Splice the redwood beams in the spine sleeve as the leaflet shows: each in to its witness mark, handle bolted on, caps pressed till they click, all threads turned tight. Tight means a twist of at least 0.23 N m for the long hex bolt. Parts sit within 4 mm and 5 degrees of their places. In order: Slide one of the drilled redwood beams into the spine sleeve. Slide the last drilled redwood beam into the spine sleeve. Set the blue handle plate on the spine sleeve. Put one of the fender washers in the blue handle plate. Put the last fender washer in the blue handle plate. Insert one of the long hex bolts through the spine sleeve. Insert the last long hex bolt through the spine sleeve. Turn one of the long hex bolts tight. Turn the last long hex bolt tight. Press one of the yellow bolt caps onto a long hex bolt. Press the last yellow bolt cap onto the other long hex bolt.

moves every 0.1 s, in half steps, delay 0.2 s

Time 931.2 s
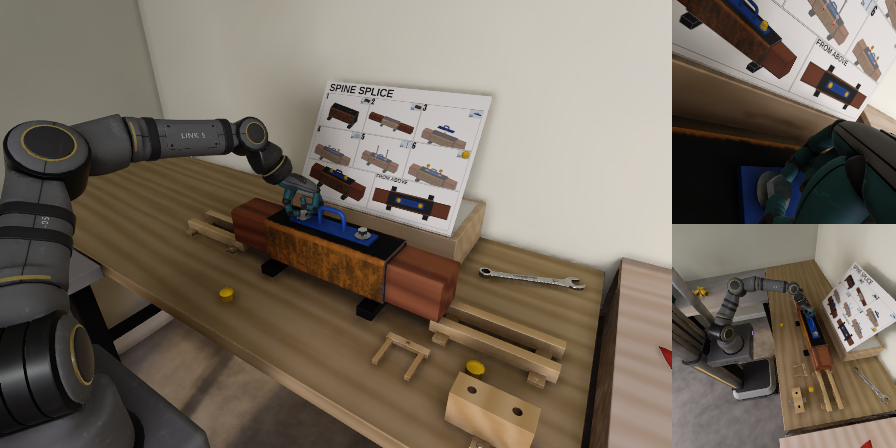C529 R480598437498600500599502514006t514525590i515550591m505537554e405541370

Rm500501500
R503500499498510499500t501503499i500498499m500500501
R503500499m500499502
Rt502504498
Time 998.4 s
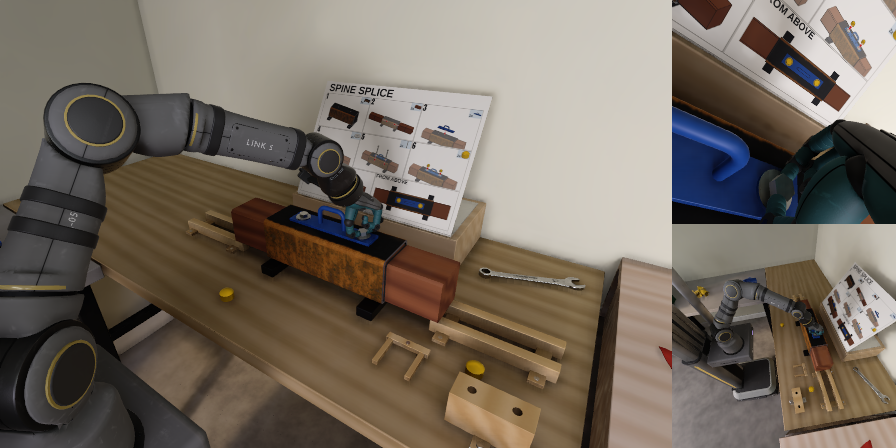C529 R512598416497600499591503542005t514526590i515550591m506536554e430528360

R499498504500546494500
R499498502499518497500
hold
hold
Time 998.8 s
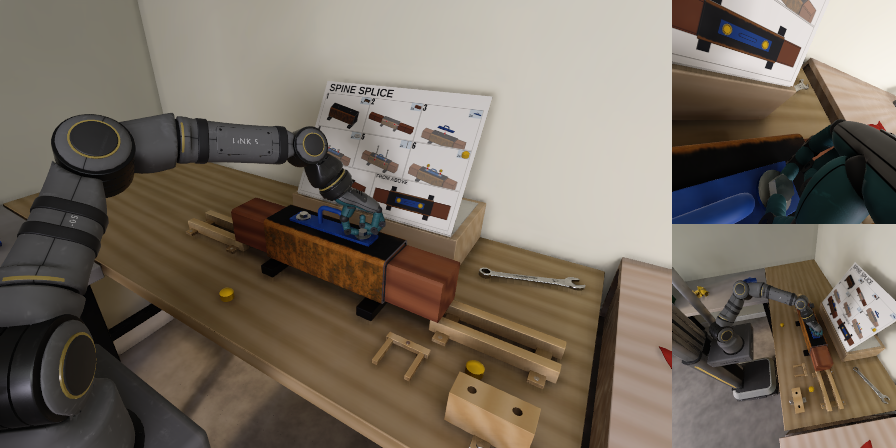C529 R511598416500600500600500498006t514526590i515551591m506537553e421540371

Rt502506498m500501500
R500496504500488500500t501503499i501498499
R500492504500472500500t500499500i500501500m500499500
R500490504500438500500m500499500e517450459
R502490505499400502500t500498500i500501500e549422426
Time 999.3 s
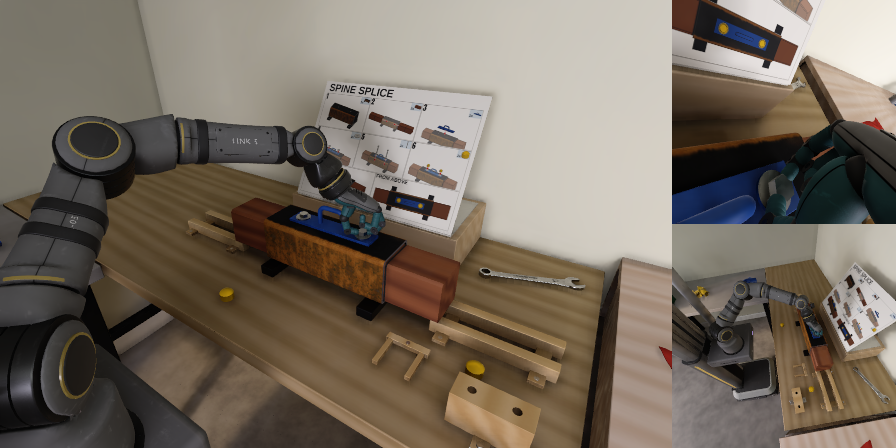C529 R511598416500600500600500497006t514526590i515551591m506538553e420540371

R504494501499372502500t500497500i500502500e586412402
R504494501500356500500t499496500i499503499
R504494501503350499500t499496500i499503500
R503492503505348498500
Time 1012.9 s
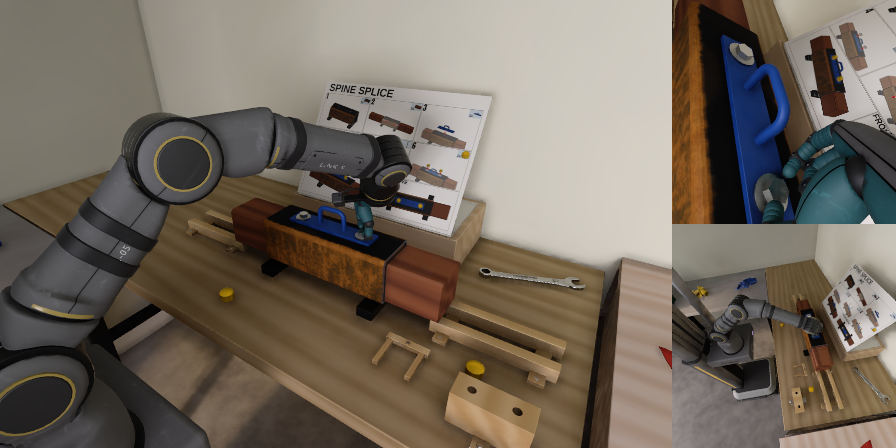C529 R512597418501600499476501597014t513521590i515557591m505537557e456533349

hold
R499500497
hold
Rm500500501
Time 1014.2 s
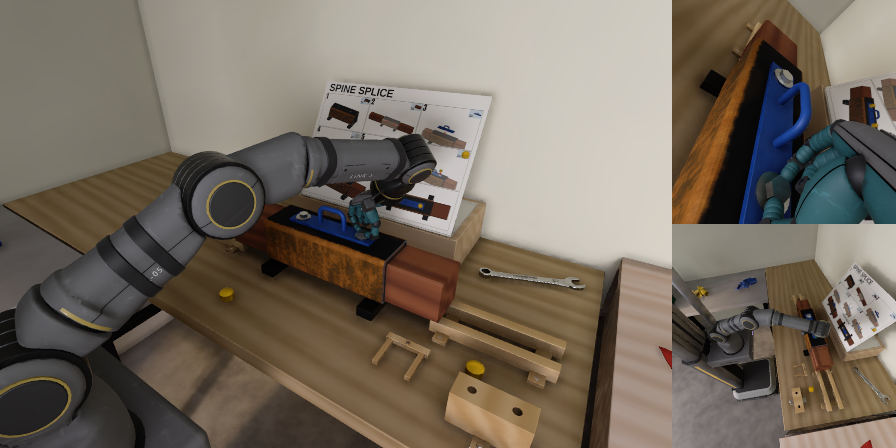C529 R511598418499600500447500585010t514523590i515553591m505537562e465545352

R501496498500612500500t501508497i500494498m500500497
R501494498500630500500m500500497
R500492500498640499500i501494498
R500492500498642499500m500500497
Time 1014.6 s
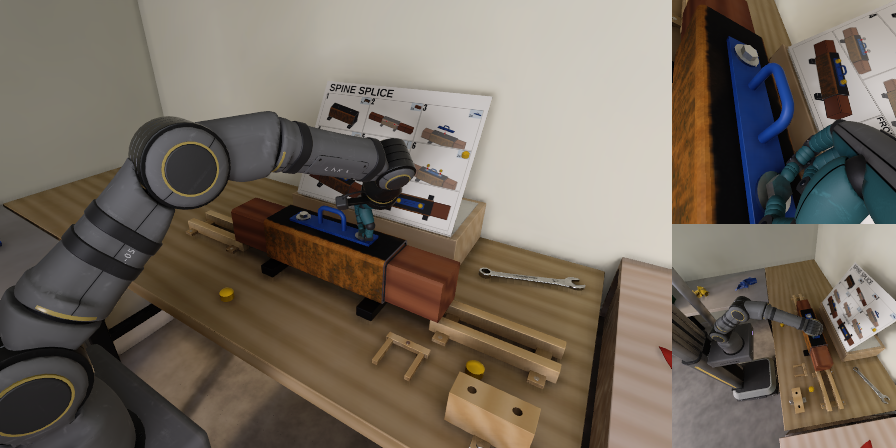C529 R512598418499600500491500600007t514525590i515551590m505537559e457534349

R499492502501644498500e385478545
R497492501501642498500m500500498
R497492501501642496500m500500498
R497494501500638496500
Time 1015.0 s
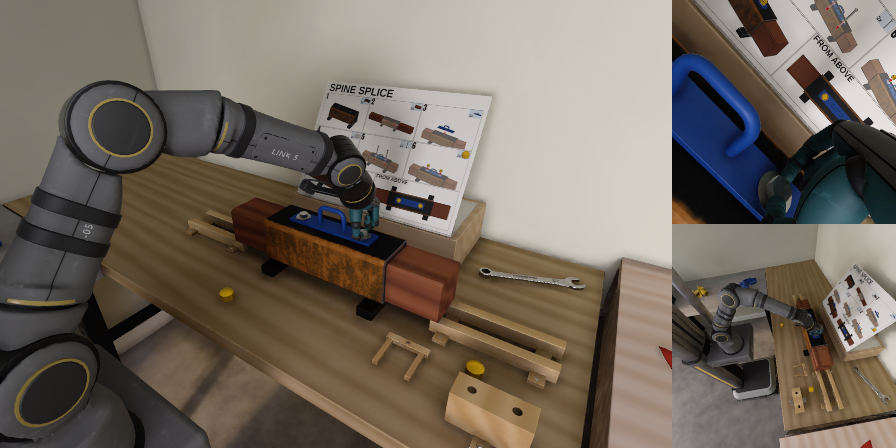C529 R512598417498600499564502577007t513525590i515551591m505537555e441525350

R497496501500632494500
R497496503500598494500m500501499
hold
R499496504500524496500
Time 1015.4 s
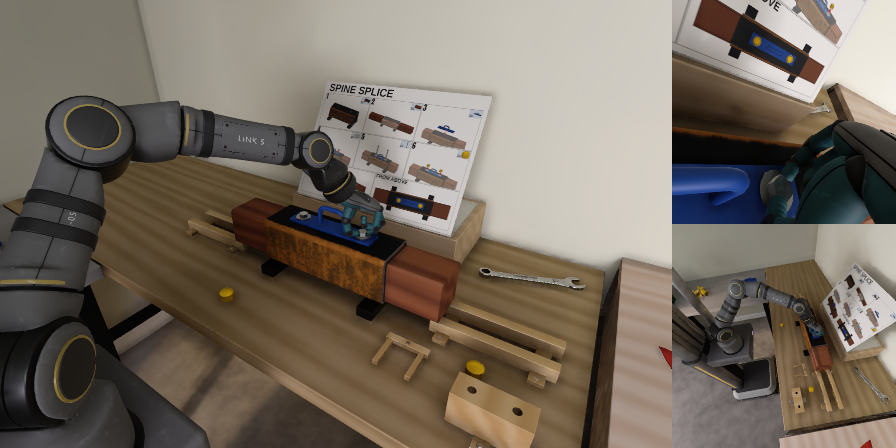C529 R511598416497600500599502513006t513525590i515551591m505537554e425533365

Rt503508497i501493497
hold
hold
hold
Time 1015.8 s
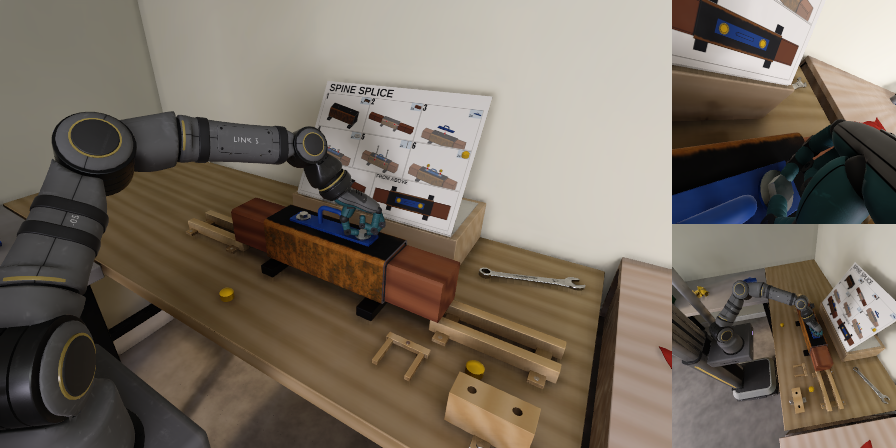C529 R511598416500600501600500496006t513526590i515551591m505538553e421539370

R500496504498492499500t502504498i501496498
R500492504498478499500t500501500i500499500
R500488504499450502500t500499500i500501500
R502488507499410502500t500498500i500502500
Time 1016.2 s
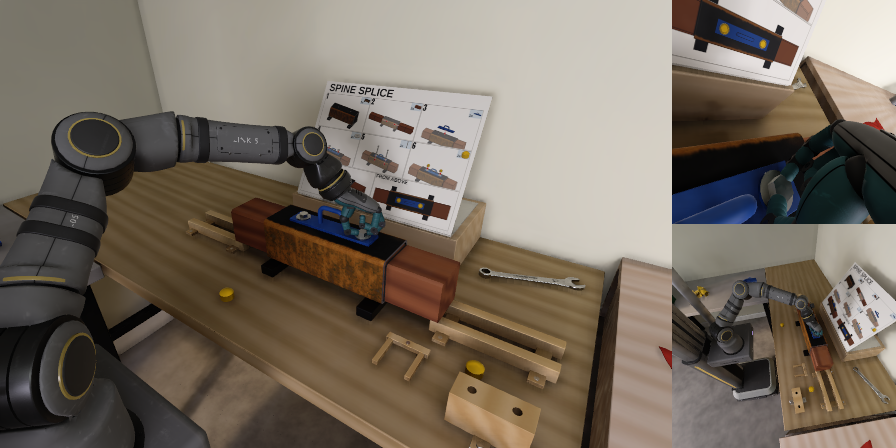C529 R511598416500600500600500498006t513526590i515551591m505538553e421539370

R504488506499378502500t500498499i500502499
R505492504500358500500t500497500i500503499
R504494501503352499500t499496500i499503500e615458402
R504492501505348498500
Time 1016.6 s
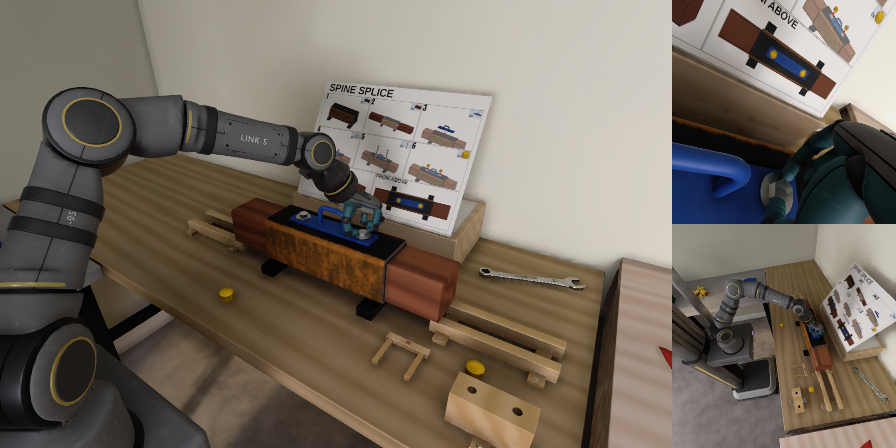C529 R511598417498600499590503544010t513524590i515553591m505538553e427530362

R502494501507348498500
R502496501507346498500t501500500i500502500m500499503
R500500500506350500500m500499506
R499500504506356502500t502501500m500499506
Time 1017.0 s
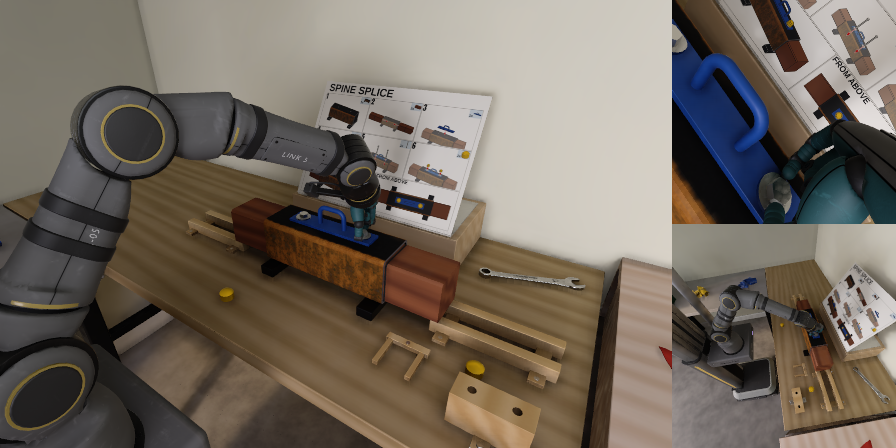C529 R511598417499600498528503596014t512520590i514556592m505538553e445526349

R499502504503370503500m500500505
R499502502503410503500m500500504
R499502497501450503500
hold
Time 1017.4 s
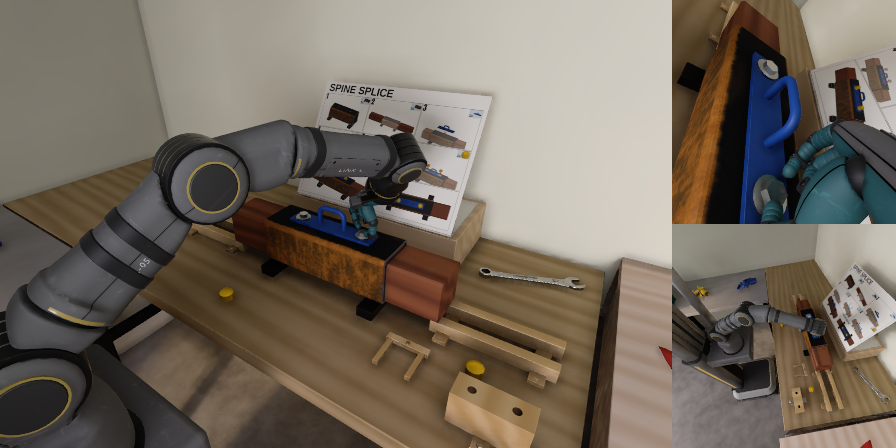C529 R511597418500600500453500588014t514521590i514558592m505536560e462539350

hold
hold
hold
R500500500500502500500t500505500i500495500
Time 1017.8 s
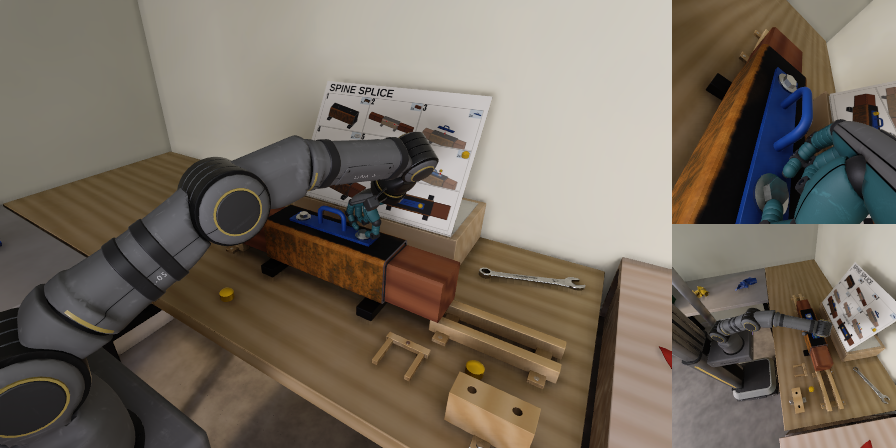C529 R511597418500600500441500581014t514521590i514558592m505536562e466547352

R500502500500504500500
R500502500500508500500
R500502500500514500500t500499500i500500499
R500502500500524500500t500501499i500498499m500500499
R501500498500538500500t501504498i501496498m500500497
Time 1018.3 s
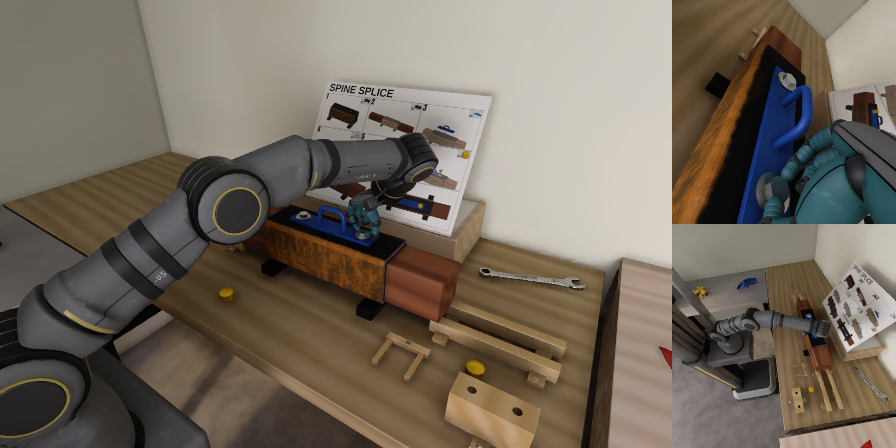C529 R511598418500600500443500582009t514524590i515553592m505536562e466546352

R501498496500564500500t501507497i501494497
R501496496498596499500i501495498m500500497
R501496498498622499500t501508498i501494498m500500497
R500494500498636499500e397420490
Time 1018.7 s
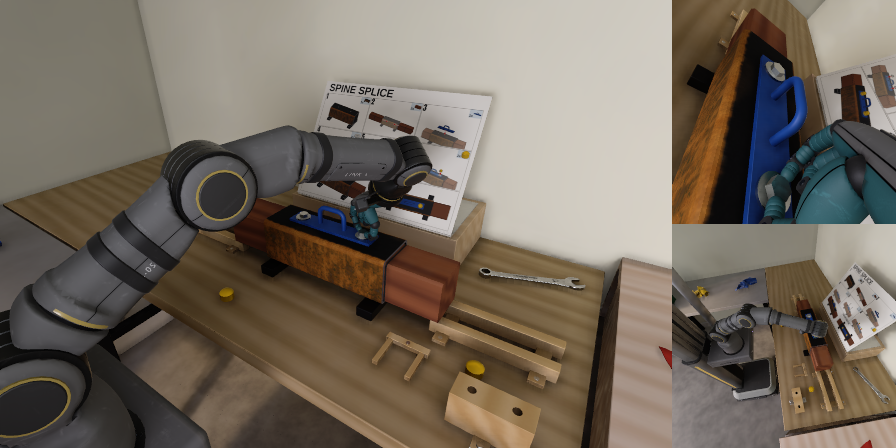C529 R512598418499600500459500591007t514524590i515551590m505536560e463540350

R500492500501642498500t501508497m500500497
R500492500501644498500
R499492502501644498500m500500498
R497494501501644498500
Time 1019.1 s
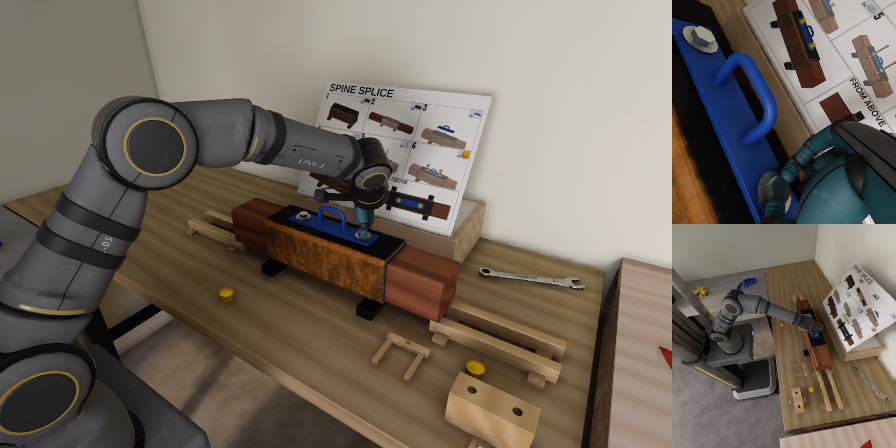C529 R512598417499600498527502596007t513524591i515551591m505536557e448527348

R497494501501640496500m500501498e381554603
R497496501500638494500
R497498501501620492500
R499498504501580492500
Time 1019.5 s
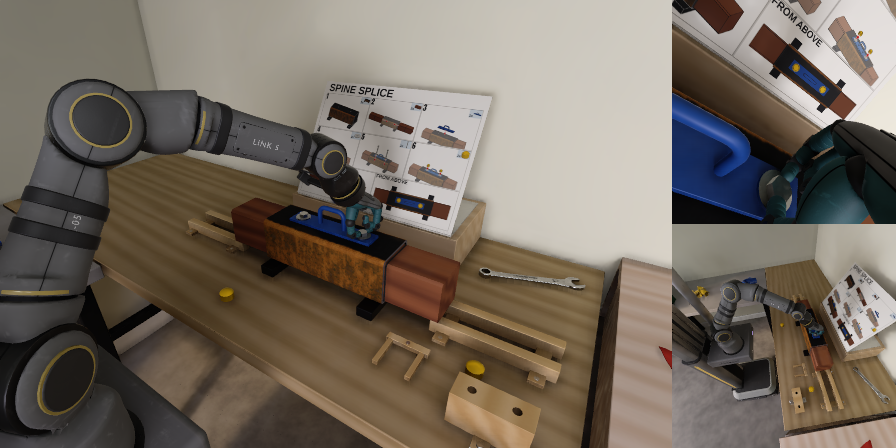C529 R512598417497600499587503549007t513525590i515552591m506537554e431527358

R499498504500542494500
hold
hold
hold
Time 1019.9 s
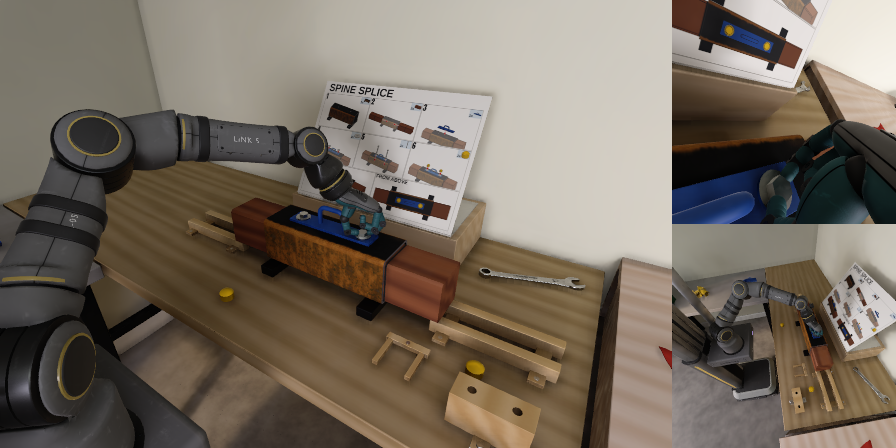C529 R511598416500600500600500499007t513525590i515552591m505537553e422539370

Rt502506498i501494497
R500496504500486500500t501502499i501497499
R500492506500470500500t500499500i500501500
R502488505499434502500
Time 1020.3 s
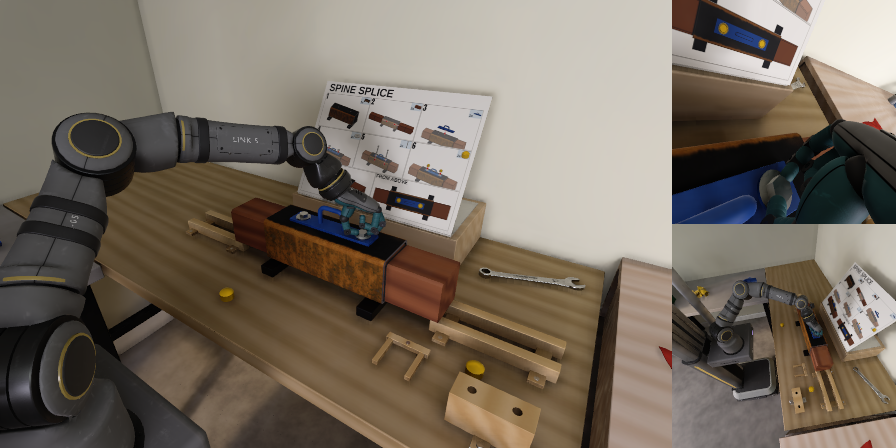C529 R511598416500600500600500496007t513525590i515552591m505537553e421539370

R502490505499398502500t500498500i500502500
R506492502499368502500t500497500i500503500
R504494501502354501500t499496500i499503500
R504492501503350499500
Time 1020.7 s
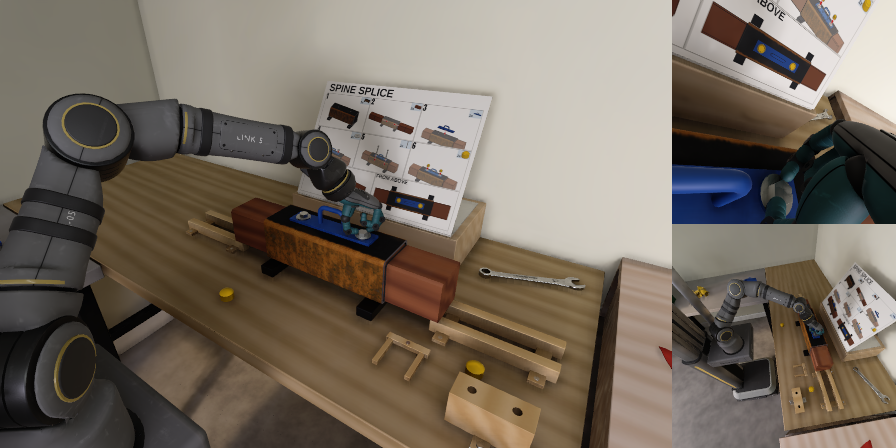C529 R511598417498600499594502534009t513524590i515553592m505537553e425532364

R504492501505348498500i499502500
R502494501507348498500t500501500e611534466
R501498498506348500500t501501500i500502500m500499504
R500500500506354502500i500501500m500500505
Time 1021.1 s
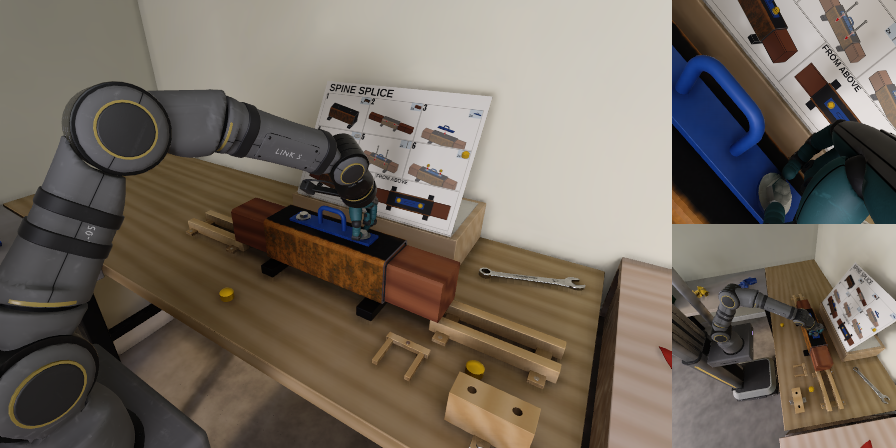C529 R512598417499600497540503592014t512520590i514556591m505537553e443525349

R499500504506360502500t502500500m500500505
R499502502503386503500m500500505
R500502500501426503500
hold
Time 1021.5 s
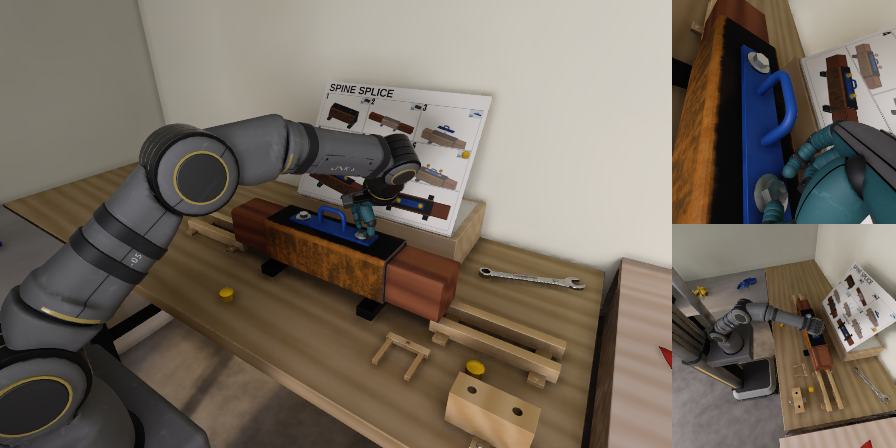C529 R511597418501600500462501592014t514521590i514557592m505537558e459536349

Rm500500501
Rm500500501
hold
Rt500502500i500498500m500500501
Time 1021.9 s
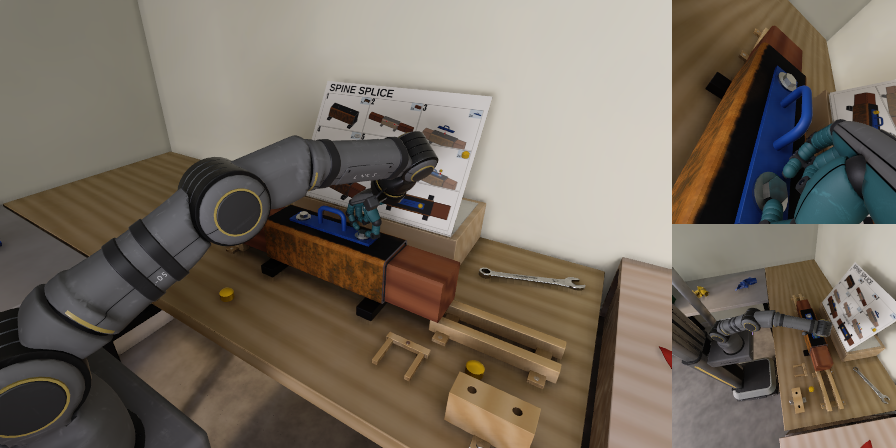C529 R511597418500600500441500581014t514521590i514557592m505537561e466547352

R500502500500502500500t500505500i500495500
R499502497500506500500
R499502497500510500500t500502500i500495500
R499500497500516500500t500500499i500499499
R500500500500530500500t501502498i501498498m500500498
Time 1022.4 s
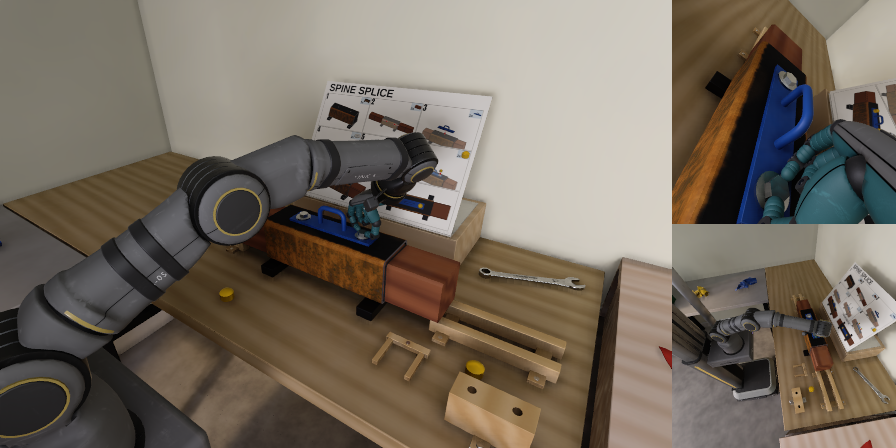C529 R511598418500600500443500582009t514524590i515553592m506537562e466547352

R501500498500546500500t501504498i501497498m500500497
R501498498500578500500t501502500i500499500
R501496498500606500500t501503500i500498500m500500497
R501494498500628500500t501504499i500497499m500500497
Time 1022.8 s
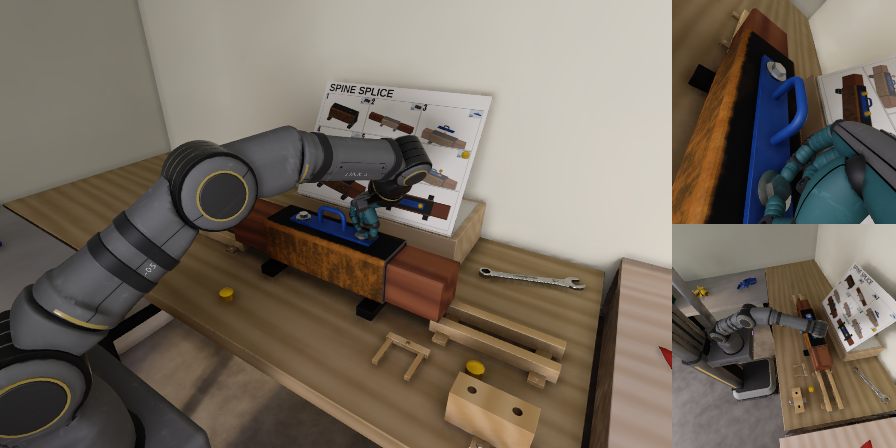C529 R512598418500600500458500591007t514525590i515552590m506537560e464541350

R500494500500638500500i501496498
R500494500501642498500t501506498m500500497
R500492500501644498500t501506497i501495498e387472539
R499494502501644498500t501507497m500500498
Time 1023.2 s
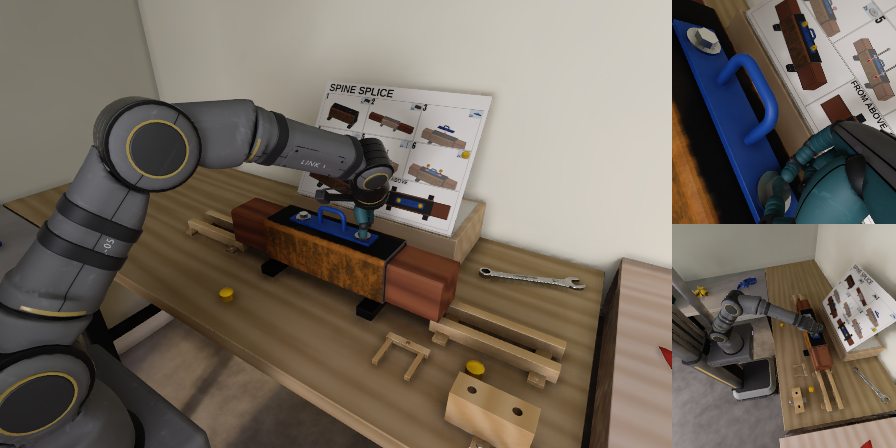C529 R512598417499600499525501597007t514525590i515551591m506537557e451528347

R497494501501644498500m500500498
R497494501501640496500t501508497i501493497
R497498501500634494500m500501498
R499498502499604491500
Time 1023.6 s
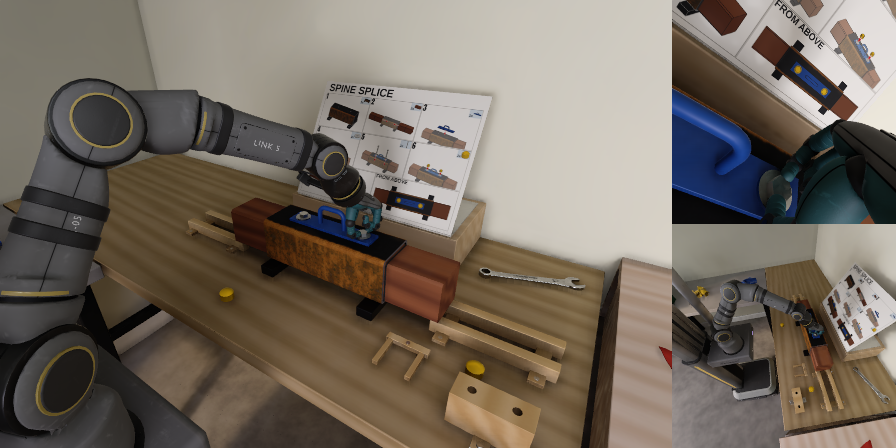C529 R512598417497600499586503551006t514525590i515552591m506537554e434526355

R499498504498564493500
R499498504500530496500
hold
hold
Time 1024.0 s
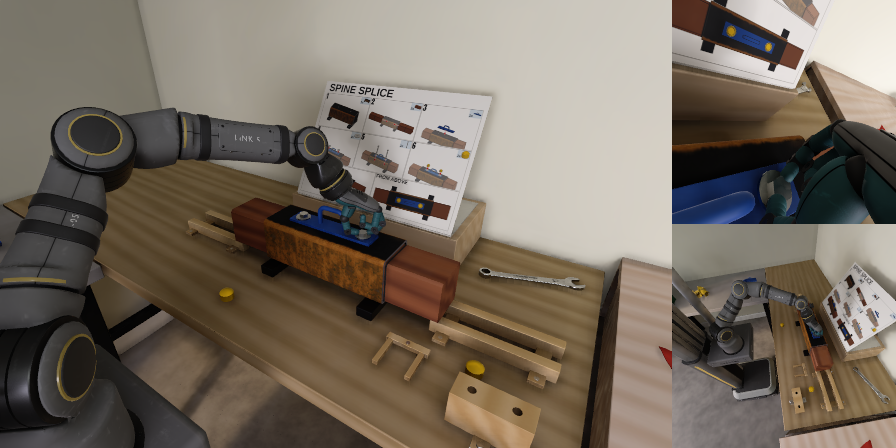C529 R511598417499600500600501499006t514526590i515552591m506538553e423537369

hold
R501498503500494500500t501504499i501495498
R501494503500480500500t500501500i500499500
R501490503500458500500t500499500i500501500
R503490503499420502500t500498500i500502500
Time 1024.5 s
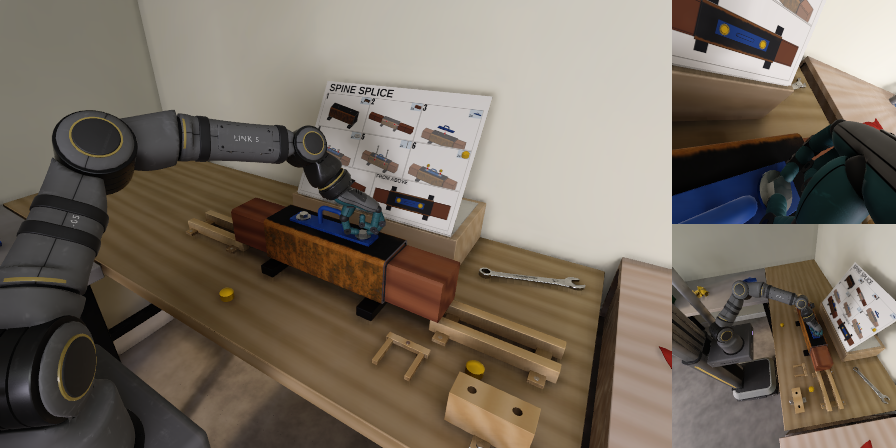C529 R511598417500600500600500497006t513526590i515552592m506538553e422538370

R503492503499386502500t500497500i500503500
R504494501499362502500t500497500i500503500
R504494501503352499500t500496501i500503500
R504492501503348497500t499497500e615486421
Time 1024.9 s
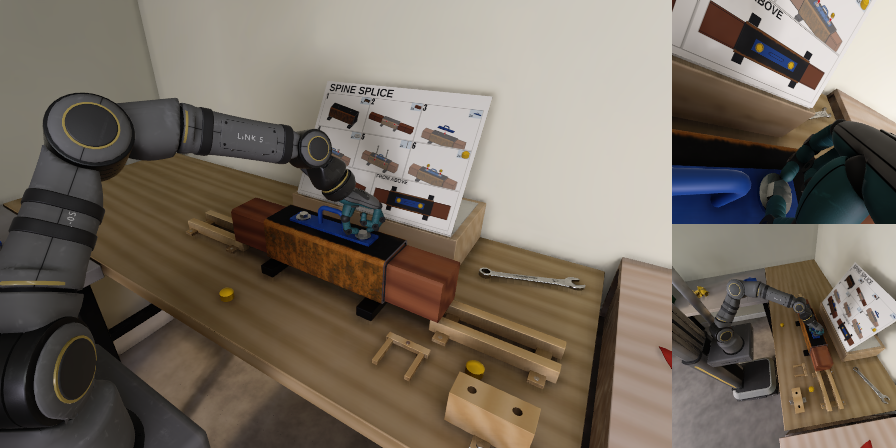C529 R511597417498600499595502532009t513524590i515554592m506538553e427530362

R504494501505348498500
R502496501506348500500t500500499i499502500m500499503
R500500500507350503500t501501500i499501500m500500505
R499500502506356502500m500500505
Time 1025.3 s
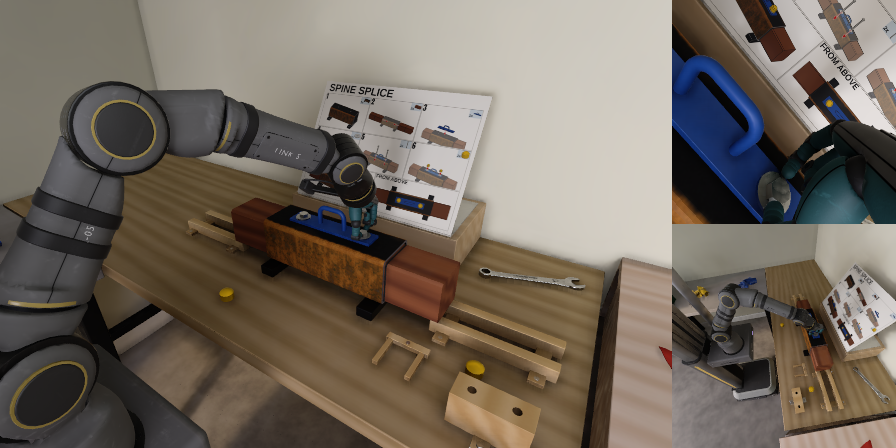C529 R512597417500600497541503591014t513521590i515556592m506538553e445525348

R499502504505366504500m500500505
R499502502503400503500m500500504
R499502497501442503500m500499504
hold
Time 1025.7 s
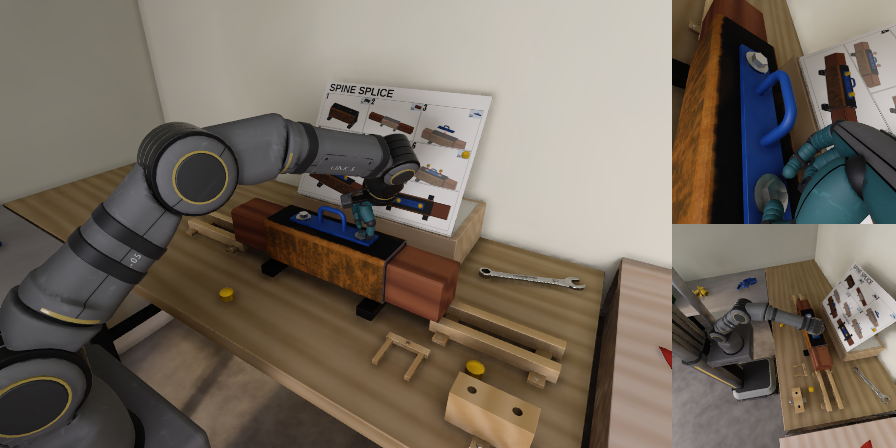C529 R511597418501600499463501593014t514521590i514557592m506537558e461538350

hold
hold
hold
R502502501500502500500t501504500i501495500
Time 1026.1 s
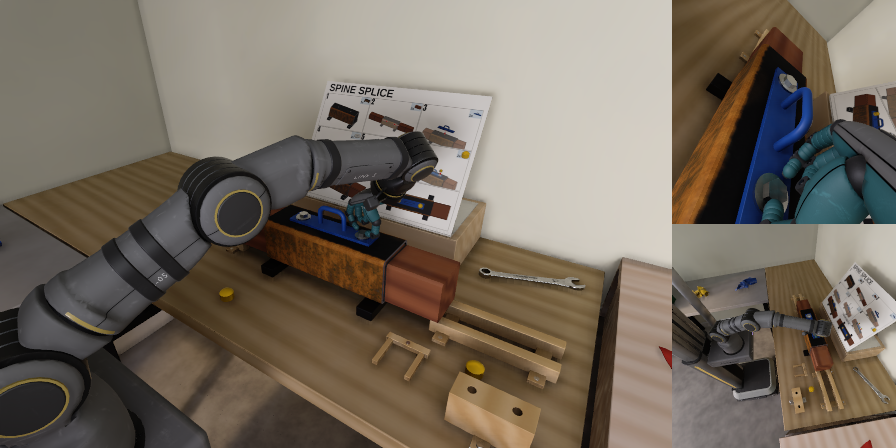C529 R511597418500600500441500581013t514522590i514557592m506536562e467547352

R502502501500504500500t501505500
R503504499500508500500i501495500
R501502498500512500500t500499500i500500499
R498502499500520500500t500501499i500498499m500500499
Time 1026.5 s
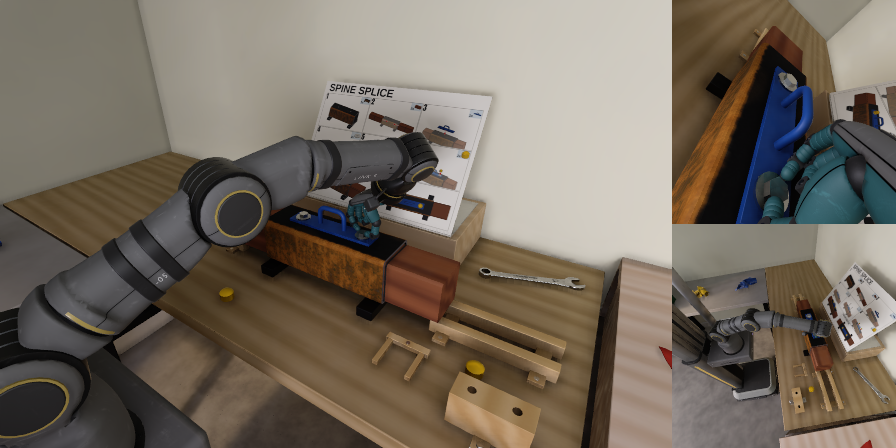C529 R511598418500600500442500581009t514524591i515553592m506536562e467547352

R501500498500536500500t500504498i500496498m500500497
R501498498500560500500t501507497i501494497
R501496498500592500500m500500497
R501494498498620499500t501508498i501494498m500500497
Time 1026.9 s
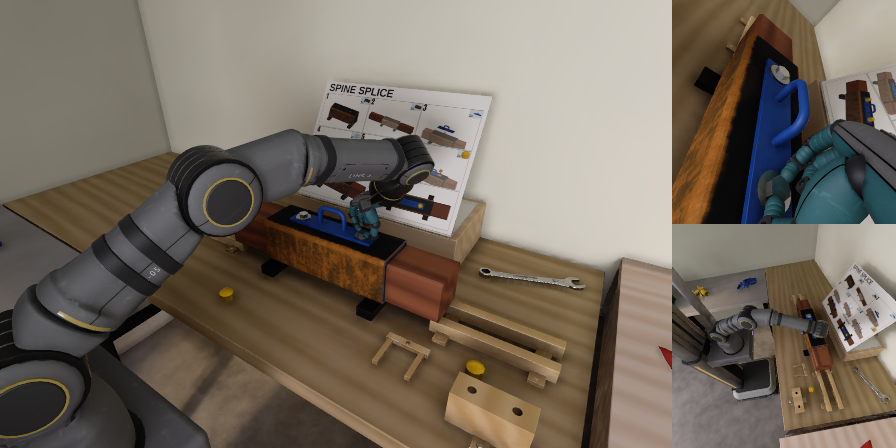C529 R512598418500600500453500588007t514525590i515551591m506536560e465543351

R501494498498638499500
R500492500500646500500m500500497e389434506
R500492500501648498500t502508497i501494497
R500492500501642498500m500500497
